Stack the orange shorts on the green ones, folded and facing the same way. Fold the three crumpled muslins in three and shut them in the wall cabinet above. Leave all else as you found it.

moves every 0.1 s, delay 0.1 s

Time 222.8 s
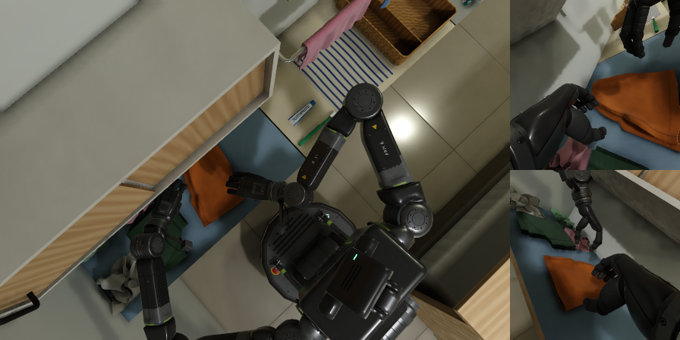C583 R492766269463593508409463520050t515514625i521579625m504579625r487580622l472581610e576714324 L444769263506597525475526407046t515483624i521423625m504423625r488422621l472421609e447733155

L524507472495500501500
L523512474495501501500
L521515477495501501500
L517517483495500501500
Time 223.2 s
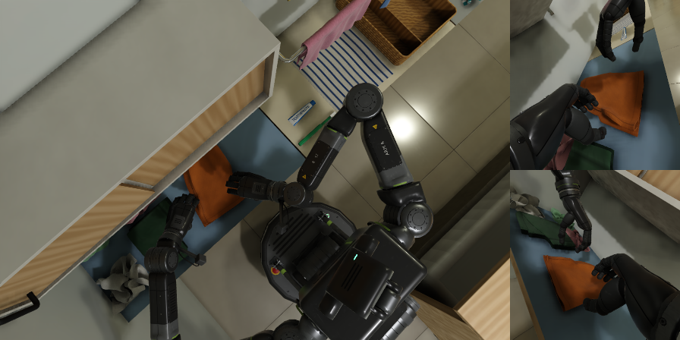C583 R492766269463593508409462520050t515514625i521579625m504579625r487580622l472581610e577714324 L454773251505598518474519405046t515483624i521423625m504423625r488422621l472421609e450732145

L512516489496500501500
L507514494497500501500
L504512497498500501500
L502512499498500500500
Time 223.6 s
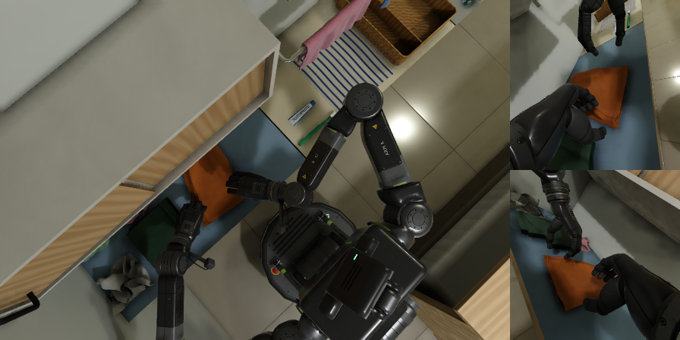C583 R492766269463593508409463520050t515514625i521579625m504579625r487580622l472581610e577714324 L458780247503599513474513404046t515483624i521423625m504423625r488422621l472421609e451732141

L502511500498500500500e499500503
L502511500
L502509500499500501500
L502506499
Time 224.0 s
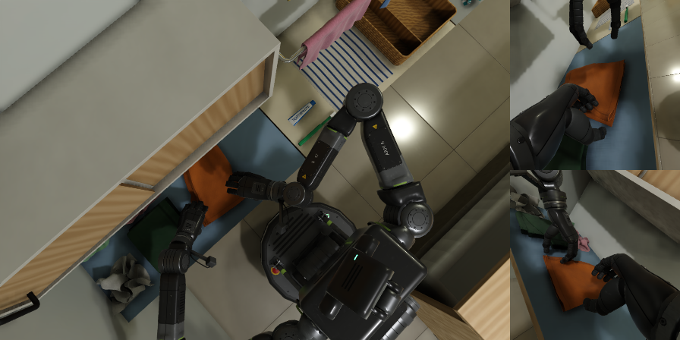C583 R492766269463593508409462520050t515514625i521579625m504579625r487580622l472581610e577714324 L458785247503599511474512404046t515483624i521423625m504423625r488422621l472421609e451733142

L501501500
hold
Lt500501500
hold
L501502500497500501500
L501502501495500501500t500498500i500503500m500502500r500502500l500502500
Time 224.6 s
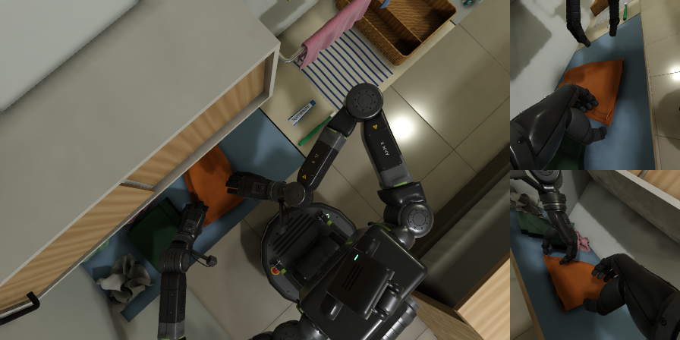C583 R492766269463593508409463520050t515514625i521579625m504579625r487580622l472581610e577714324 L458786247503599510474510404046t515483624i521423625m504423625r488422621l472421609e451733142

L502502502t500496500i500502500r500506500l500506500
Lt500490499i500505499m500503499
L502501501t501480496i500510498m500505499r500504500l500504500
L502501501501500500500t501480495i500511498m500506499r500503500l500503500
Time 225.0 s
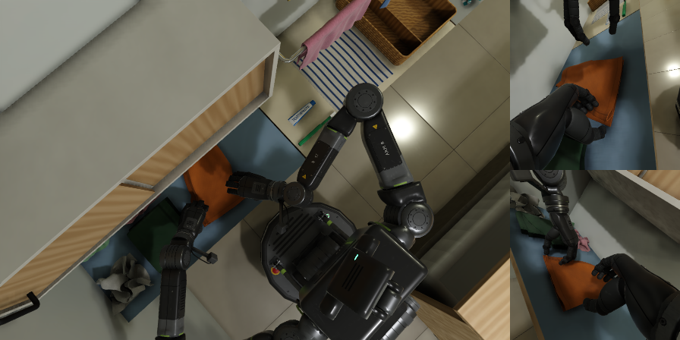C583 R492766269463593508409463520050t515514625i521579625m504579625r487580622l472581610e577714324 L458787247502600506474506404040t515479624i521425625m504425625r488427621l472426609e450733145

L502500502t502478493i500514498m500508499r500504500l500503500
L502500501501500500500t502483494i500513497m500509498r500505500l500504500
L502500501t501488496i500511498m500508499r500505500l500505500
L501500501501500500500i499509498m500507499r500506500l500506500
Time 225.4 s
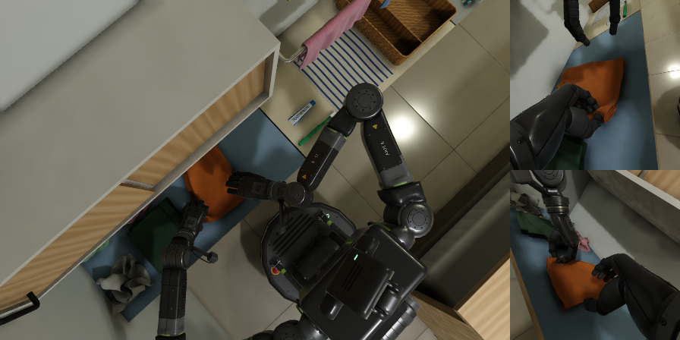C583 R492766269463593508409463520050t515514625i521579625m504579625r487580622l472581610e577714324 L459787248502600507474508404003t517454617i521438623m504434623r488432622l472430609e450734145

L502500502t501494499r500505500l501506500
L502500502501500500500t501493498i499509498m500504500r500505500l501505500
L502500503t501492497i500510497r500504500l500504500
L501500503501500499500t501490496i500512497m501504500r500503500l500503500
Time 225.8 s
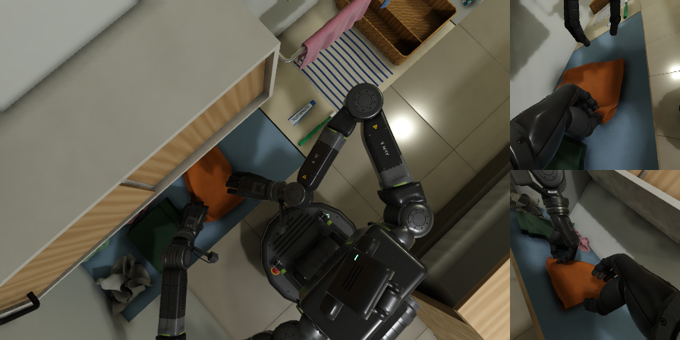C583 R492766269463593508409462520050t515514625i521579625m504579625r487580622l472581610e577714324 L459787249502600509474509404000t516453619i520440624m504441623r488439622l473437609e450734145

L501500503502500499500t502488495i500513496m501504499r500503500l500503500
L502500502t502487494m500504499
L502500502t502485494i499514495m500505499r500503500l500503500
L502500502501500500500t501485493i499515495
